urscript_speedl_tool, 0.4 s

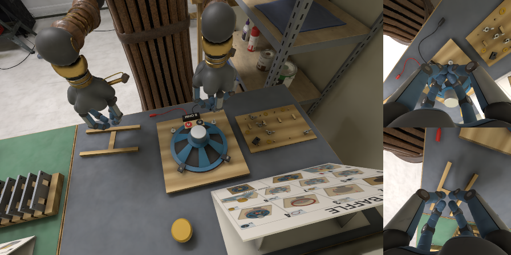R -313 518 387, 0 100 0, -30 0 -95, 17, tips 0 -18 179, 18 0 179, 0 18 178, -18 0 179. L 55 503 434, 1 100 0, 98 -1 21, 13, tips 0 16 176, 11 1 176, -1 -17 176, -12 1 176. Base. Camera 621, -3 83 56, 100 4 0

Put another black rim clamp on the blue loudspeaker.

speedl(in_tool([0.000, 0.001, 0.000, 0.00, 0.00, 0.00]), a=5) # right
rq_move(233) # right
set_thumb([0.000, 0.000, 0.000]) # right
set_index([0.000, 0.000, 0.000]) # right
set_middle([0.000, 0.000, 0.000]) # right
set_ring([0.000, 0.000, 0.000]) # right
speedl(in_tool([-0.039, -0.252, 0.014, 0.00, -0.01, 1.07]), a=5) # left
rq_move(255) # left
set_thumb([0.000, 0.000, 0.000]) # left
set_index([0.000, 0.000, 0.000]) # left
set_middle([0.000, 0.000, 0.000]) # left
set_ring([0.000, 0.000, 0.000]) # left
set_base([0.000, 0.000, 0.000])
